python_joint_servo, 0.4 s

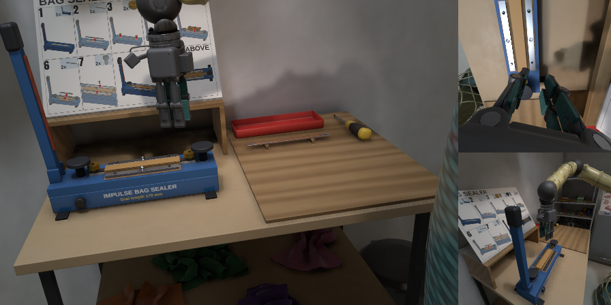R joints 123 30 55 96 -63 -73 20, 773 -106 156, 0 -1 -100, 54 -84 1, 31. Torso joints 533. Base. Camera 80 422 435, 66 -64 -40, -72 -69 -7
arm.servo_j([2.148, 0.519, 0.964, 1.681, -1.092, -1.275, 0.356])
arm.gripper.move(0.031)
torso.move(0.533)
base.move(0.000, 0.000, 0.000)

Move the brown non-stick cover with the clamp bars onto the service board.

arm.servo_j([2.060, 0.352, 1.049, 1.501, -1.077, -1.303, 0.111])
torso.move(0.532)
